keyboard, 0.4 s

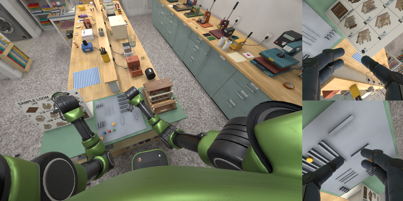R -168 750 385, -26 94 -23, -13 -27 -95, 30, tips 0 -24 145, 12 23 146, -12 23 146. L -533 576 355, -33 83 45, -83 -48 27, 30, tips 0 24 145, 12 -23 147, -12 -23 147. Base. Camera 899, 0 85 52, 100 0 0

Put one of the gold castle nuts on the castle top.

R> a89 f40 s48 i10 q27 l4 x1
